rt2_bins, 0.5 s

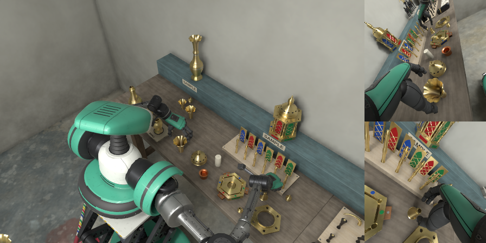R 436 -461 68, 0 0 -100, 99 -14 0, 38, tips 15 20 124, 24 73 125, 6 74 125, -10 40 66, -21 39 60. L 406 13 115, 2 -5 -100, -38 93 -5, 86, tips 15 4 125, 24 -98 126, 7 -97 125, -9 -40 65, -22 -39 59. Base. Camera -245 -652 1208, 49 48 -73, 65 -76 -7

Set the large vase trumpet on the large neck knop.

0 128 128 128 128 128 128 151 128 128 128 128 128 128 128 128 128 128 128 128 128 128 128 128 126 122 128 128 127 26 128 128 128 128 128 128 128 128 128 128 128 128 128 128 128 128 128 128
